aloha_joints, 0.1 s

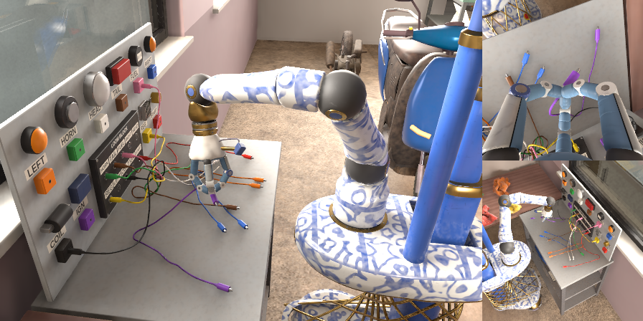R joints -69 40 -84 102 51 89 -66, 444 143 146, -12 25 -96, 77 63 7, 0, tips 0 -7 133, 8 2 129, -3 7 134. Torso joints 420. Base. Camera 264 972 742, 11 -85 -51, -99 -13 1
[-1.201, 0.694, -1.461, 1.789, 0.893, 1.556, -1.149, 0.00, 0.000, -0.007, 0.133, 0.008, 0.002, 0.129, -0.003, 0.007, 0.134, 0.420, 0.000, 0.000, 0.000]

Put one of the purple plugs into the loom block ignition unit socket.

[-1.202, 0.696, -1.564, 1.843, 0.949, 1.522, -0.969, 0.04, 0.000, 0.007, 0.121, -0.006, -0.003, 0.118, 0.017, -0.010, 0.113, 0.420, 0.000, 0.000, 0.000]
